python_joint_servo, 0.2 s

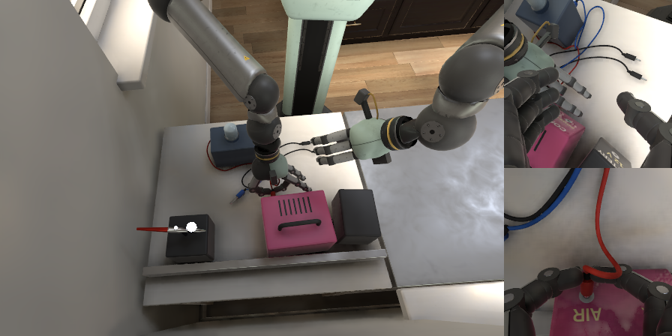R joints 100 22 -115 83 -57 2 42, 656 -96 794, 25 13 -96, -35 94 3, 5, tips 0 -14 128, 23 94 136, 0 9 130, -23 96 135. L joints 105 22 -105 68 -69 53 91, 587 30 955, -29 -57 -77, -63 72 -29, 60, tips 0 40 145, 23 -38 146, 0 -38 147, -23 -38 147. Torso joints 620. Base. Camera 940 -75 1470, -46 -12 -88, -15 99 -6
right.servo_j([1.747, 0.386, -2.000, 1.447, -0.996, 0.043, 0.733])
right.gripper.move(0.005)
right.move_thumb(0.000, -0.014, 0.128)
right.move_index(0.023, 0.094, 0.136)
right.move_middle(0.000, 0.009, 0.130)
right.move_ring(-0.023, 0.096, 0.135)
left.servo_j([1.830, 0.382, -1.825, 1.178, -1.198, 0.929, 1.586])
left.gripper.move(0.060)
left.move_thumb(0.000, 0.040, 0.145)
left.move_index(0.023, -0.038, 0.146)
left.move_middle(0.000, -0.038, 0.147)
left.move_ring(-0.023, -0.038, 0.147)
torso.move(0.620)
base.move(0.000, 0.000, 0.000)

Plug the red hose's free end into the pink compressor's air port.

right.servo_j([1.747, 0.385, -1.997, 1.441, -0.991, 0.044, 0.730])
right.gripper.move(0.000)
right.move_thumb(0.000, -0.006, 0.124)
right.move_index(0.023, 0.087, 0.140)
right.move_middle(0.000, -0.003, 0.123)
right.move_ring(-0.023, 0.089, 0.140)
left.servo_j([1.830, 0.382, -1.826, 1.177, -1.198, 0.930, 1.585])
left.move_index(0.023, -0.037, 0.146)
